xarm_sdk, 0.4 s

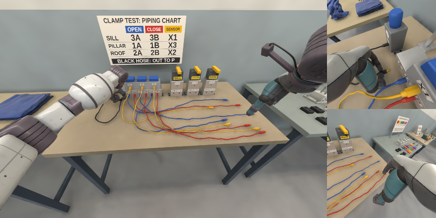R 540 -392 258, 14 17 -98, 50 -86 -7, 60, tips 22 3 153, 21 113 154, 9 54 92. L 939 260 32, 27 -26 -93, 3 -96 28, 0, tips 24 -41 134, 28 -69 136, 9 -55 80. Base. Head -4 40. Camera 227 -6 532, 76 -5 -64, -7 -100 0
right.set_servo_cartesian([540.0, -392.2, 257.8, -175.6, -11.9, 29.0])
right.set_gripper_position(431)
right.move_thumb(21.6, 2.5, 152.8)
right.move_index(21.4, 112.9, 154.5)
right.move_middle(9.0, 53.8, 92.3)
left.set_servo_cartesian([938.6, 259.7, 32.3, 163.0, -14.3, 6.3])
left.set_gripper_position(1)
left.move_thumb(24.1, -41.3, 133.8)
left.move_index(27.6, -68.8, 136.5)
left.move_middle(8.9, -54.9, 80.5)
base.move(0.0, 0.0, 0.0)
head.move(-4.0, 40.0)

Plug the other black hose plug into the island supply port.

right.set_servo_cartesian([540.2, -392.3, 257.4, -175.6, -11.9, 29.0])
right.set_gripper_position(434)
right.move_thumb(21.5, 2.6, 152.8)
right.move_index(21.4, 113.1, 154.5)
right.move_middle(9.0, 54.2, 91.9)
left.set_servo_cartesian([968.9, 259.7, 32.6, 163.0, -14.3, 6.3])
left.set_gripper_position(0)
left.move_thumb(24.5, -45.7, 132.3)
left.move_index(28.4, -64.0, 134.1)
left.move_middle(8.9, -54.9, 80.6)
base.move(0.0, -0.1, 0.0)
